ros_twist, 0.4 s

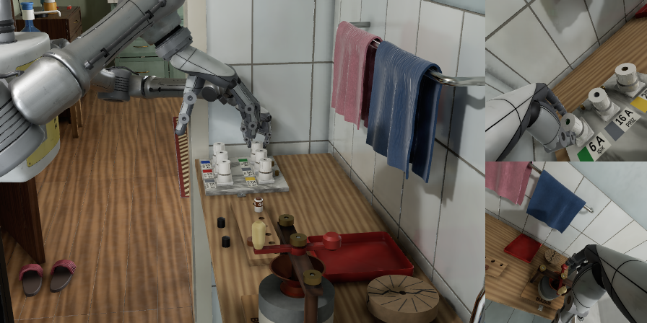R 537 -288 1169, 0 0 -100, 100 0 0, 104, tips 9 -10 133, 25 112 135, 7 113 135, -11 113 131. L 595 550 855, 0 0 -100, -100 -2 0, 15, tips 15 -28 134, 16 -71 135, 7 -48 69, -11 -46 61. Base. Camera 625 -1321 1492, -4 94 -35, 100 4 0

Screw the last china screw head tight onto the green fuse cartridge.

right_twist: {linear: {x: 0.000, y: 0.000, z: 0.000}, angular: {x: 0.00, y: 0.00, z: 0.00}}
right_gripper: {position: 0.104}
right_thumb: {thumb_x: 0.000, thumb_y: 0.000, thumb_z: 0.000}
right_index: {index_x: 0.000, index_y: 0.000, index_z: 0.000}
right_middle: {middle_x: 0.000, middle_y: 0.000, middle_z: 0.000}
right_ring: {ring_x: 0.000, ring_y: 0.000, ring_z: 0.000}
left_twist: {linear: {x: 0.001, y: -0.005, z: 0.003}, angular: {x: 0.00, y: 0.00, z: 0.00}}
left_gripper: {position: 0.018}
left_thumb: {thumb_x: -0.003, thumb_y: 0.048, thumb_z: 0.011}
left_index: {index_x: -0.007, index_y: -0.055, index_z: 0.016}
left_middle: {middle_x: 0.000, middle_y: 0.002, middle_z: 0.003}
left_ring: {ring_x: 0.000, ring_y: 0.000, ring_z: 0.000}
cmd_vel: {linear: {x: 0.000, y: 0.000}, angular: {z: 0.000}}
